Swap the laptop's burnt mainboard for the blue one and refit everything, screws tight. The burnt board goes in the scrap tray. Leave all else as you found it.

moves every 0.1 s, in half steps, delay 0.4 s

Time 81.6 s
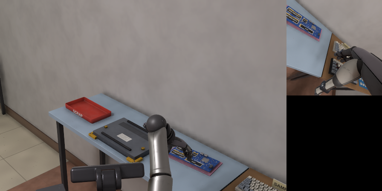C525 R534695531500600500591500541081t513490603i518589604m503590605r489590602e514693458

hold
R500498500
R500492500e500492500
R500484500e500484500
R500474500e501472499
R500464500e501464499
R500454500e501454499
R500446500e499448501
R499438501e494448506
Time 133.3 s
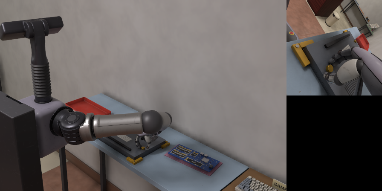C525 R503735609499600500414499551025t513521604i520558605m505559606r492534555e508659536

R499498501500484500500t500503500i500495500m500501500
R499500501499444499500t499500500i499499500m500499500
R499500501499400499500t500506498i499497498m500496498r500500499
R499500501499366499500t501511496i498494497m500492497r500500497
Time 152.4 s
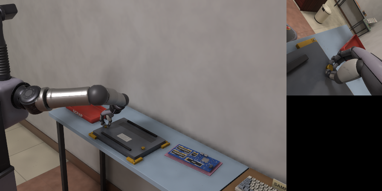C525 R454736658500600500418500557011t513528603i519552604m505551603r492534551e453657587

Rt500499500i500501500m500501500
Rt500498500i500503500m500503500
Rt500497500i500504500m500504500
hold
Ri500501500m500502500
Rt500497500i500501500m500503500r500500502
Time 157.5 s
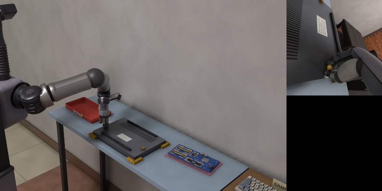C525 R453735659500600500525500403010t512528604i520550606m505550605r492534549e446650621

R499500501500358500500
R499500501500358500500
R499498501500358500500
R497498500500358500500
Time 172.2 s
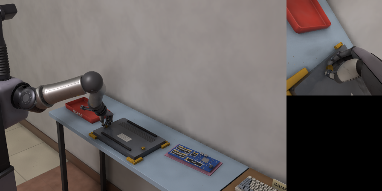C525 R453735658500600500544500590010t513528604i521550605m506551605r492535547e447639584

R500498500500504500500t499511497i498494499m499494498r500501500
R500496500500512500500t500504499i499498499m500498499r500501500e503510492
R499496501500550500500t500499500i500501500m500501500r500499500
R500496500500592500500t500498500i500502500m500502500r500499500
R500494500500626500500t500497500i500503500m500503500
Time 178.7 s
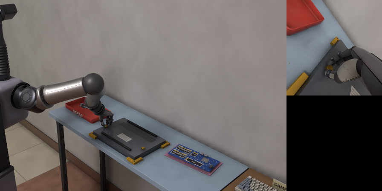C525 R453735658501600500554500584010t514528604i520550605m506551605r492535547e448641582

hold
R500498500500504500500t499507498i499496499m500496499
R500496500500514500500t500501500i500499500m500499500
R499496501500552500500t500498500i500501500m500501500
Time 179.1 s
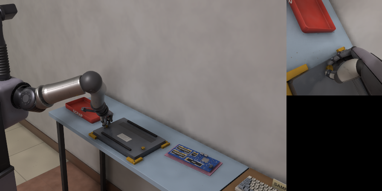C525 R453735658500600500540500592010t513528604i520550605m506551605r492535547e447640582

R499496501500594500500t500497500i500503500m500503500
R500496500500626500500t500496500i500504500m500504500
R499496499500640500500t500495500i500506500m500506500r500499502
R499496501500642500500m500504500r500499504
R497498503501642499500r500499506
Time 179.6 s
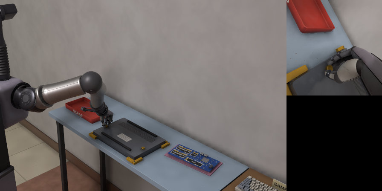C525 R453735658500600500553500585013t513526604i520552605m506552606r492535547e449643582

R497498503500642497500
R496498501500642497500r500500504
R496498501500642500500
R496498501500642500500r500500502e491534565
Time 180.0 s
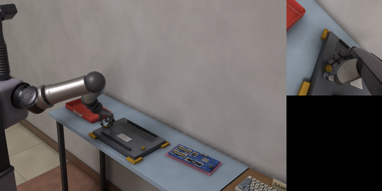C525 R453734658499600500597501523024t513521604i520557605m506558606r492534550e449644599

R497498500500642500500
R497498500500642500500
R497498500500642500500
R497498500500642500500
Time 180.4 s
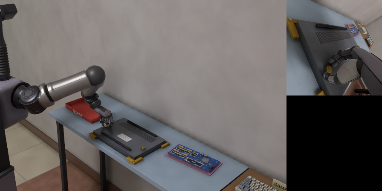C525 R454734659500600500583500444025t513521604i520558605m506558606r492534555e447646614

R497498500501642501500
R499498499501642501500
R499498499500642500500
R499498499500642500500
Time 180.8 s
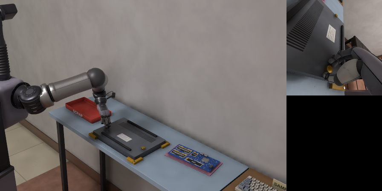C525 R453734659501600500516500401025t513521604i520558605m506558606r492534555e447653620

R499498499500642500500
R499500499500642500500
R499500499500642500500
R499500499501642501500
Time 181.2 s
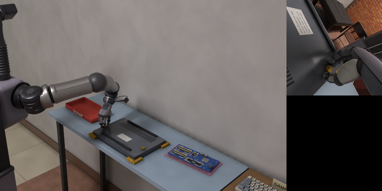C525 R454734659500600500439500421025t513521604i520558605m506558606r492534555e449657615

R499500499501642501500
R497500497501636501500
R494500500501598501500
hold
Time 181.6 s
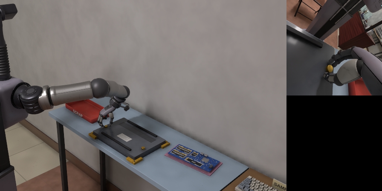C525 R454735659501600500400501490025t513521604i520558605m506558606r492534555e453658600

hold
R500500503500504500500
hold
R499498499
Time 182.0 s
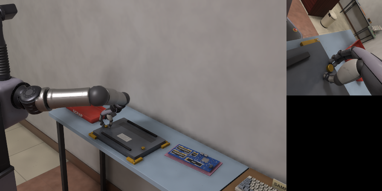C525 R454735658501600500418500557025t513521604i520558605m506558606r492534555e453659584

hold
R497498500
R499498501500498500500t500504500i499495500m500494499
R499498501500494500500
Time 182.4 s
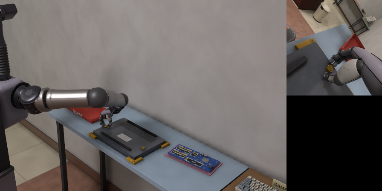C525 R454735658500600500420500560025t513521604i520558605m506558606r492534555e453659584

R497498500500492500500i500495500m500494500
R497498500500492500500t499503500i500495500m500495500
R497498500500492500500t499503500i500495500m499500500
R500498500500492500500i500494500
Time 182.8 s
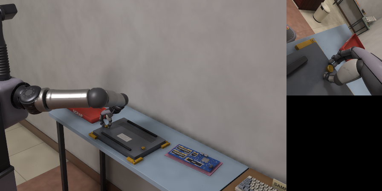C525 R454735658500600500419500559018t513523604i520555605m506554605r492534555e453659584

R500500500499466499500t500499500i500498499m500498499
R500500500499422499500t501506498i499496498m500495498r500500499
R499500501499380499500t501511497i498493497m500492498r500500497
R499500501499356501500t501512496i498492497m500492497
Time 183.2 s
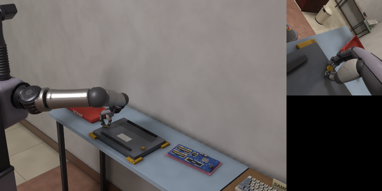C525 R453735658500600500417500555013t513526604i520551606m505553605r492534555e453659585

R499498501499348501500t501512496m500492497
R499498501499346501500t500514496i499491497m500492497r500500498
R499498501499346501500r500500498
R496498501500346500500t500514495r500500498
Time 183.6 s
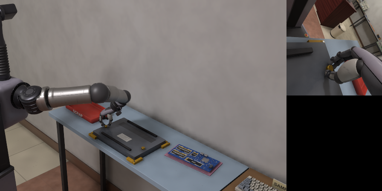C525 R454735658501600500400501503010t513528604i520550605m505551605r492534553e453658600

R496500501500346500500m499492496r500500498
R497500500500346500500
R497498500499346499500r500500498
R497498500499346499500
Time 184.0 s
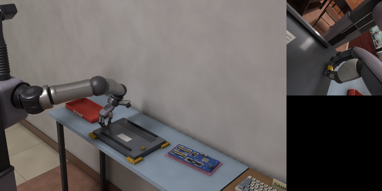C525 R453735659500600500434500425010t513528604i521549605m506550605r492534551e449657616

R497498500500346500500
R497498500499346501500r500501499
R496498499499348501500
R496498499499348499500
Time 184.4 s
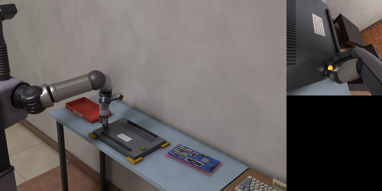C525 R453735659501600500517500401009t513528604i521549605m505550605r492534549e447652619

R496498499500348500500
R496498499500346500500i498493498m500493497r499501499e518490390
R497498497500346500500
R497498497500346500500
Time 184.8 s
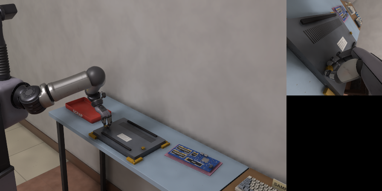C525 R453735659500600500587500450010t513527604i521549605m505550605r492535548e447646612

R497500497500346500500
R496500499500346500500
R499498499501372499500
R500496497503420500500
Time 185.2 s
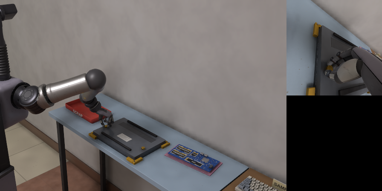C525 R453735659499600499594501535010t513528604i520549606m505550605r491536547e450645593

R501494499
hold
R501496499500500500500
hold
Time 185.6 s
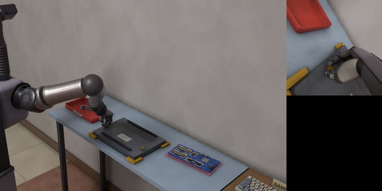C525 R453735658500600500544500590010t513528604i520550606m505551605r491536547e448642581

hold
hold
Rt500510497i499494498m500493497
Rt500503499i500498499m500498499
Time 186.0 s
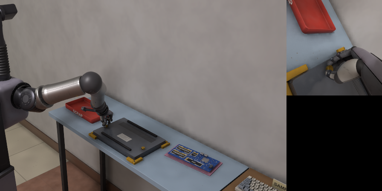C525 R453734658500600500540500592010t513528604i520549606m505551605r491536547e447640581

Rt500499500i500501500m500501500
Rt500498500i500502500m500502500
Rt500497500i499504500m500503500
Rt500496500i500504500m500504500
